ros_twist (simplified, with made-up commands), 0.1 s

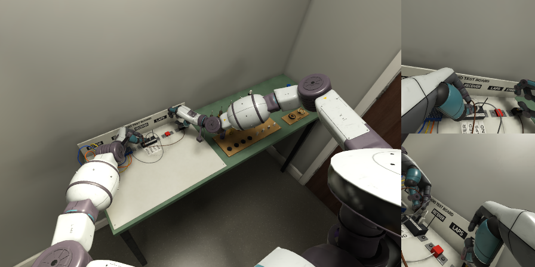R 932 -21 902, 63 29 -72, 66 29 69, 9, tips 24 37 133, 26 79 135, 8 54 93. L 909 175 892, 6 -73 -68, -99 -12 4, 0, tips 22 -46 153, 24 -72 154, 9 -56 78. Base. Camera 178 356 1769, 52 -39 -76, -55 -83 5

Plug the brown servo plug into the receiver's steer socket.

right_twist: {linear: {x: 0.000, y: 0.000, z: 0.000}, angular: {x: 0.00, y: 0.00, z: 0.00}}
right_gripper: {position: 0.009}
right_thumb: {thumb_x: 0.000, thumb_y: 0.000, thumb_z: 0.000}
right_index: {index_x: 0.000, index_y: 0.000, index_z: 0.000}
right_middle: {middle_x: 0.000, middle_y: 0.000, middle_z: 0.000}
left_twist: {linear: {x: 0.021, y: 0.002, z: -0.042}, angular: {x: 0.06, y: 0.05, z: 0.00}}
left_gripper: {position: 0.000}
left_thumb: {thumb_x: 0.000, thumb_y: 0.000, thumb_z: 0.000}
left_index: {index_x: 0.000, index_y: 0.000, index_z: 0.000}
left_middle: {middle_x: 0.000, middle_y: 0.000, middle_z: 0.000}
cmd_vel: {linear: {x: 0.000, y: 0.000}, angular: {z: 0.00}}
